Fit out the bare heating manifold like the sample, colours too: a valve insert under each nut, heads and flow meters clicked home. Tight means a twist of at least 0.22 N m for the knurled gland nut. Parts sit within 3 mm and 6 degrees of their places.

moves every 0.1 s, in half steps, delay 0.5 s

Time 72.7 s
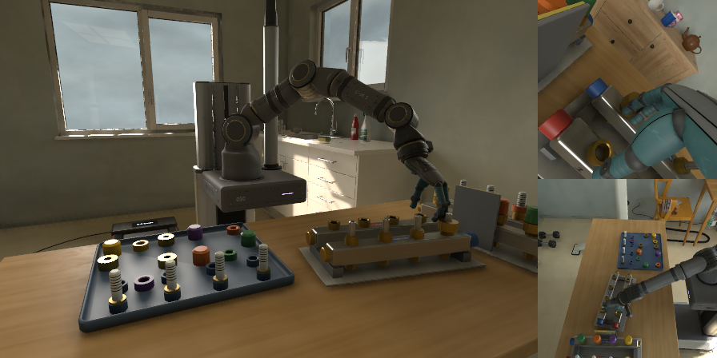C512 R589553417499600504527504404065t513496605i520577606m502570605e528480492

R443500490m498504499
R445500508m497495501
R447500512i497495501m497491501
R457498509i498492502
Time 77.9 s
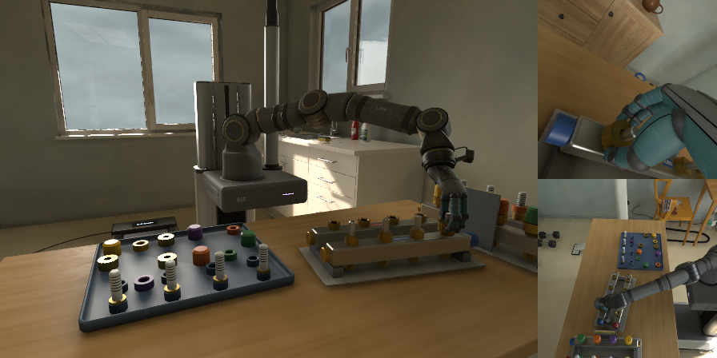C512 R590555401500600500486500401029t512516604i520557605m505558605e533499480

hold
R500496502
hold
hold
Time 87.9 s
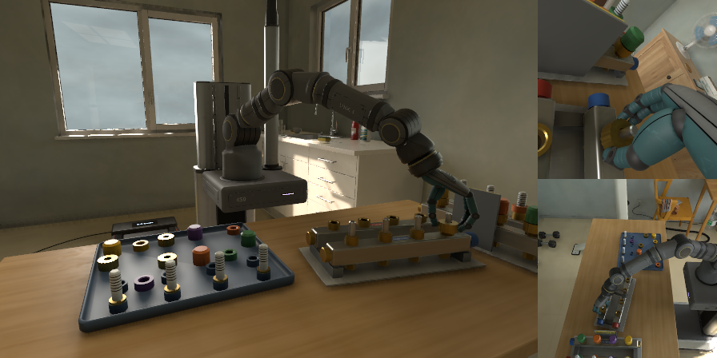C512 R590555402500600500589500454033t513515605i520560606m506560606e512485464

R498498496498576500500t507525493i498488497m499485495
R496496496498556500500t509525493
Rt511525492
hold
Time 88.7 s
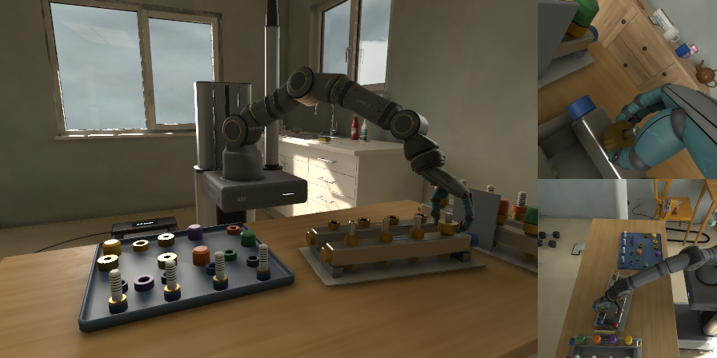C512 R590556402500600500547500412028t507519604i521557605m506561605e525484478

R496496498t499500500i500499500m500499500
Rt499499500i500501500m500501500
R496496498t500499500i500502500m500502500
R496480498t500499500i500502500m500502500
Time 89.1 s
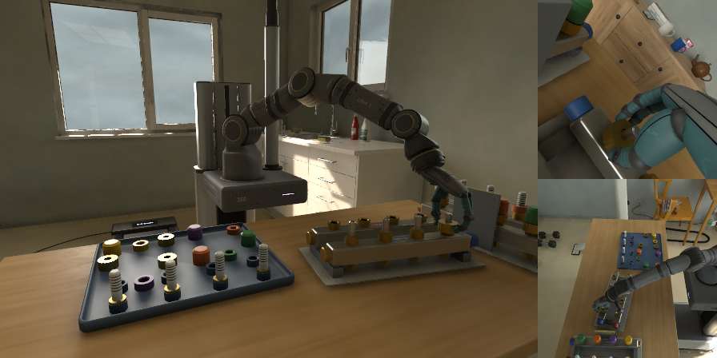C512 R590556402500600500544500410028t508519604i522557605m505561605e526484480

R498452498t500498500i499502500m500503500
R488422499t502492500i499509500m500508500
R470402499500502500500t504491500i498511500m500509500
R437410497t504493500i499508499m500505499
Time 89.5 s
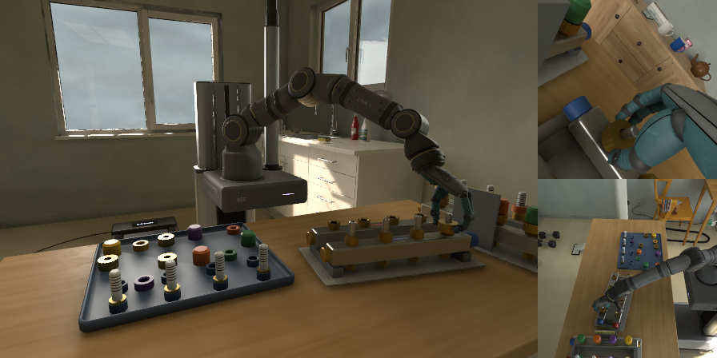C512 R590555402500600500544500410032t507516604i522560606m506562606e526484480

R403432492t503497500
R374458491t502499500i499501500
R358476491502502500500
R352486491t501500500
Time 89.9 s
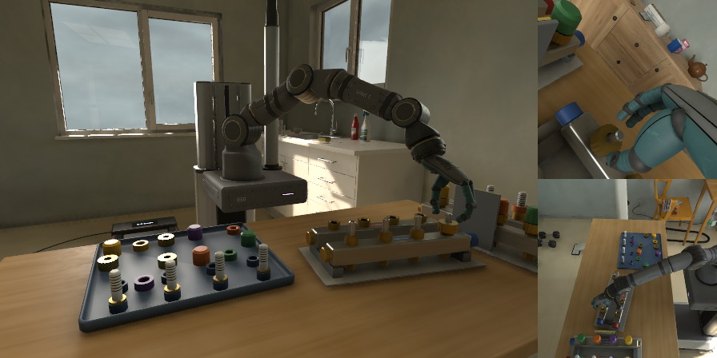C512 R589548402500600500543500410041t508513604i522565606m506567606e525482480

R352492491
R352496491500502500500
R352500489
R352502491
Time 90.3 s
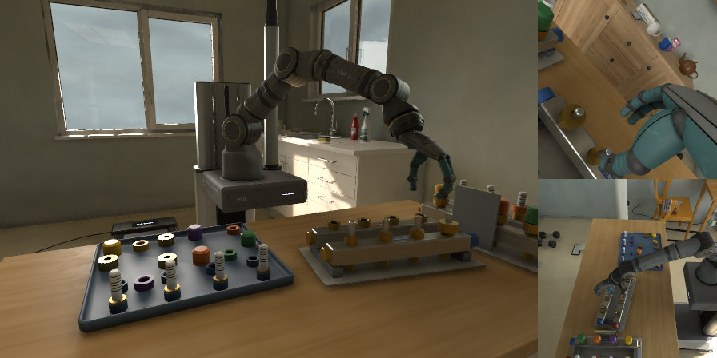C512 R574537401500600500543500410050t512508604i520571605m506570605e516471483

R352504489500502502500
R352506491
R354510489500504502500
R354512491
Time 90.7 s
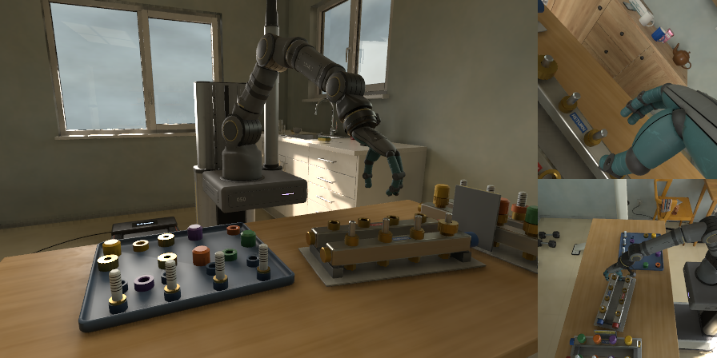C512 R551536399501600500542500409050t512508604i520571606m506570605e503461485

R354516489
R354518489500502500500
R354522489
R354526491500502500500
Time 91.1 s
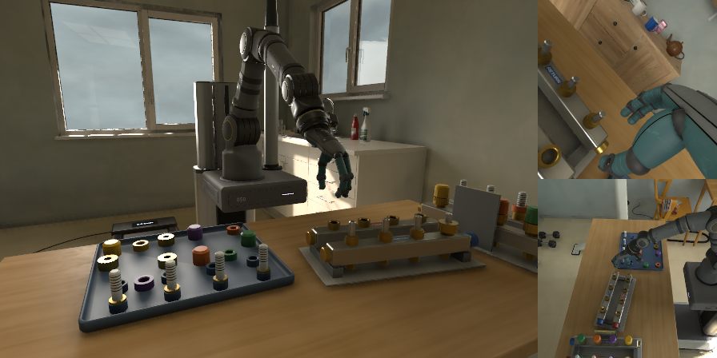C512 R527536398500600500541500409050t512508604i520571606m506570605e491456487

R354530491e468506479
R356534491e467512471
R358540491500502500500
R362548490
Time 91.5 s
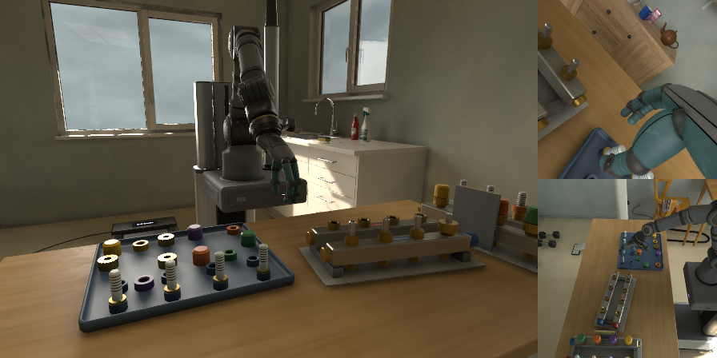C512 R501539396500600500539500408050t512508604i520571606m506570605e480454487

R366558490
R376570491500502502500
R393582493
R417584495
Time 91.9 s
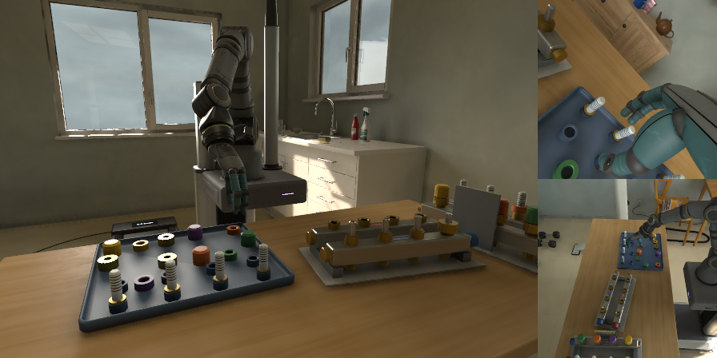C512 R478545395501600500538500408050t512508604i520571606m506570605e475456483

R447576497
R474558499
hold
hold
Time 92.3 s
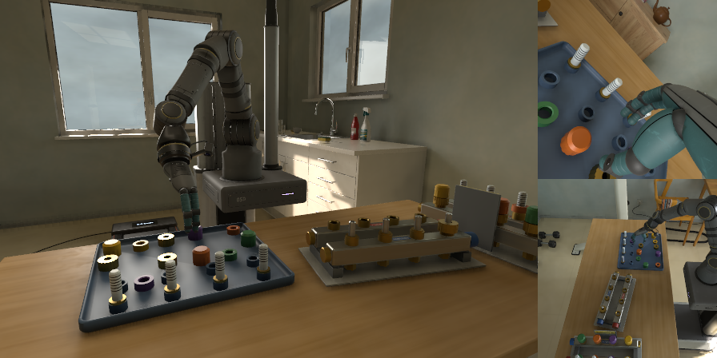C512 R457555393500600500537500407050t512508604i520571606m506570605e466461475

R500504500
hold
hold
hold
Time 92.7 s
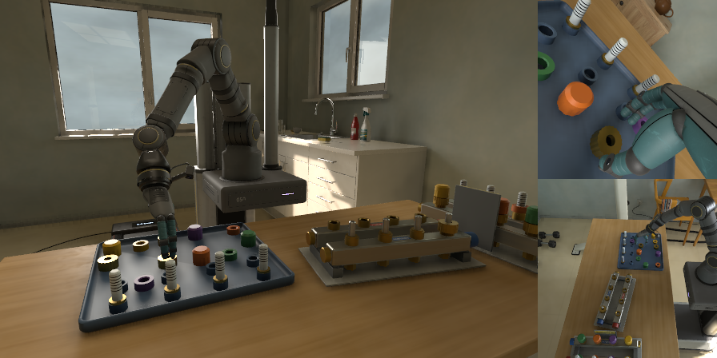C512 R450565393500600500537500407050t512508604i520571606m506570605e461466470

hold
hold
R502500498
hold
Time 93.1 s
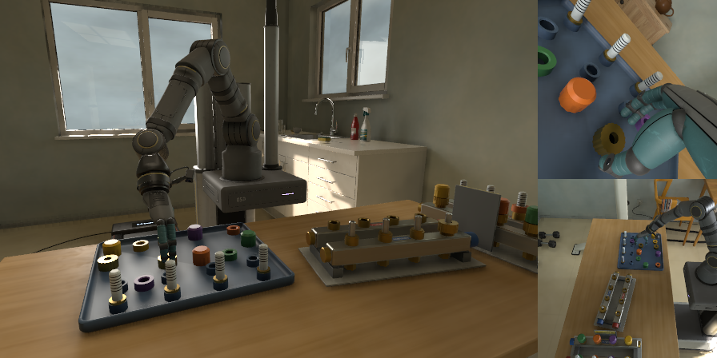C512 R450566393500600500537500407050t512508604i520571606m506570605e461466469

hold
hold
hold
R500516500t500506500i500496499m500495500
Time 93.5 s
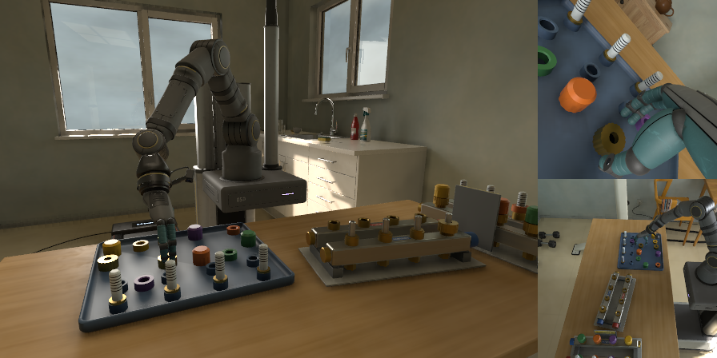C512 R450566393500600500537500407050t512508604i520571606m506570605e461466469

R500530500
R500532500i500495500
R502520500t500504500i500495500m500496500
Rt500504500i500495500m500496500
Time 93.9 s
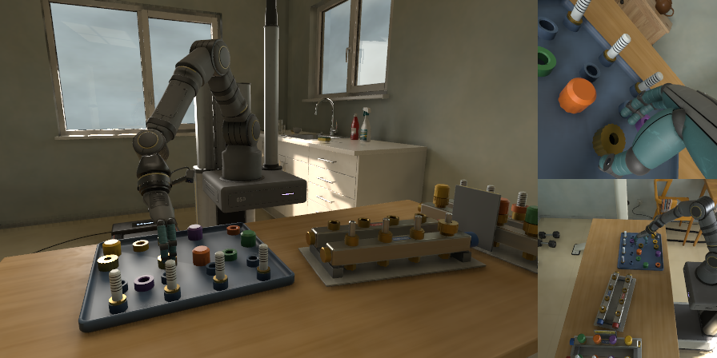C512 R450566393500600500537500407050t512508604i520571606m506570605e461467469

Rt500504500i500495500m500496500
Rt500504500i500496500m500496500
R500500500t500501500i500496500m500496500
Rt500499500i500496500m500501500
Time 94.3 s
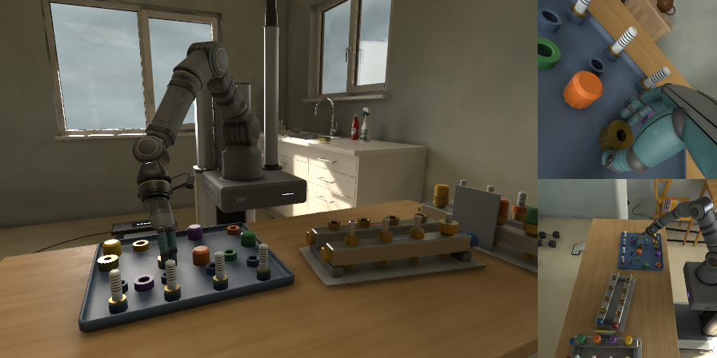C512 R450571393500600500537500407040t513513604i520566605m506565605e459468467

R500494500i500496500m500501500
R500468500t500505499i500500501m500498499
R500442500t501512498i500498499m500495499
R500444500
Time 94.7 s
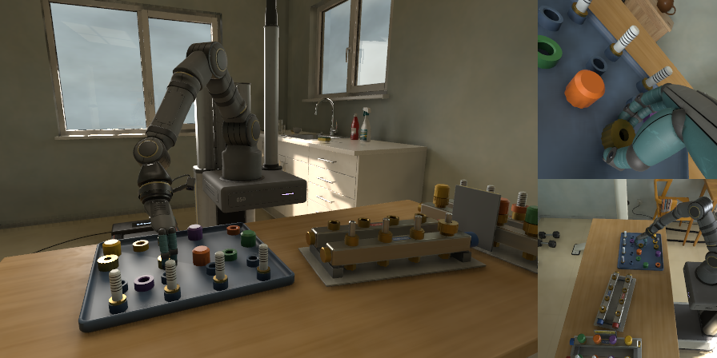C512 R451571393500600500537500407033t513516604i520561605m506562605e459469467

R502464500i499496499m500495499
R500486500t501510498i499495499m499493498
Rt501512498i499494499m499492498
Rt501514497
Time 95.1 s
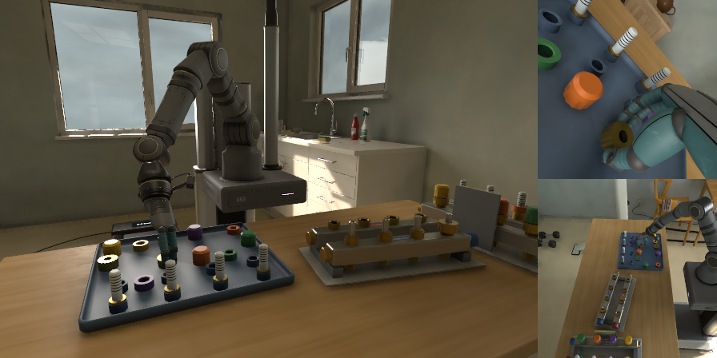C512 R450567393500600500537500407031t513517604i520560606m506561605e460467469

Ri499494499m500492498
R514490499t500516496i499493498m500491497
R538472500
R570456501
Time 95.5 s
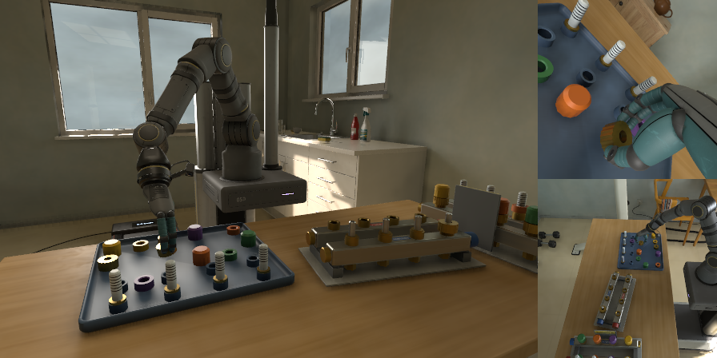C512 R451563393500600500537500407030t513518604i520559605m505561605e462465471

R599448504
R621448505
R631452506500498500500
R637456506
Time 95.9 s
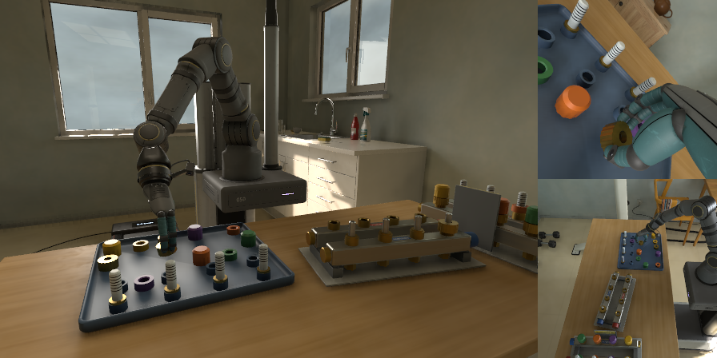C512 R451562393500600500537500407029t513518604i519559605m505561605e462465471

R639462505
R641466505500498498500
R641468503
R643472505500498498500
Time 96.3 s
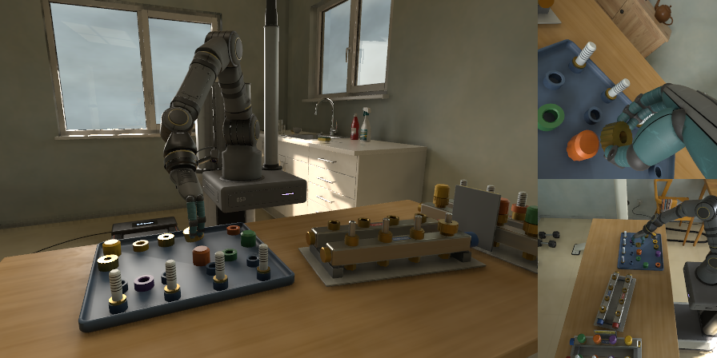C512 R467554394500600500537500407029t513518604i519558605m505561605e469460476

R643474505
R643476505500498500500
R643478505
R643480505500498500500
